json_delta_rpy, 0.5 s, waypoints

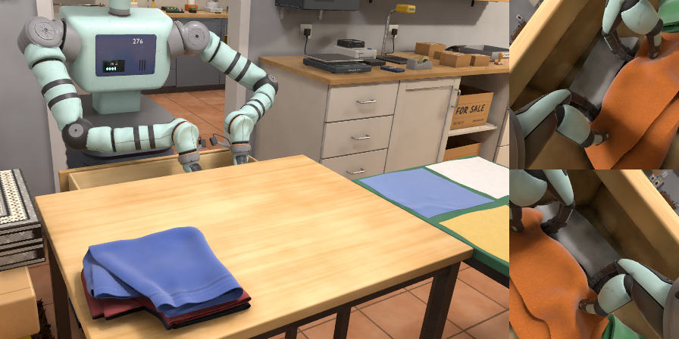R 426 109 681, -24 0 -97, 96 18 -24, 26, tips 13 20 105, 17 58 105, 3 58 105. L 415 247 682, -24 3 -97, -95 17 24, 26, tips 12 -20 105, 17 -59 105, 3 -59 105. Base. Camera 1620 -455 1311, -78 50 -37, 51 86 6

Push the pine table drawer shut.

{"right": {"position": {"x": 2.7, "y": 0.7, "z": 12.0}, "rotation": {"roll": -0.1, "pitch": -1.7, "yaw": 0.0}, "grip": 0.38, "thumb": {"thumb_x": 0.0, "thumb_y": -2.3, "thumb_z": 0.0}, "index": {"index_x": 0.0, "index_y": 2.4, "index_z": -0.3}, "middle": {"middle_x": 0.0, "middle_y": 3.2, "middle_z": 0.0}}, "left": {"position": {"x": 2.7, "y": 0.7, "z": 12.0}, "rotation": {"roll": 0.4, "pitch": -2.1, "yaw": 0.0}, "grip": 0.38, "thumb": {"thumb_x": 0.0, "thumb_y": 2.3, "thumb_z": 0.0}, "index": {"index_x": -0.1, "index_y": -2.0, "index_z": 0.0}, "middle": {"middle_x": 0.0, "middle_y": -2.1, "middle_z": 0.0}}, "base": {"forward": 0.0, "left": -0.4, "turn_left": 0.0}}
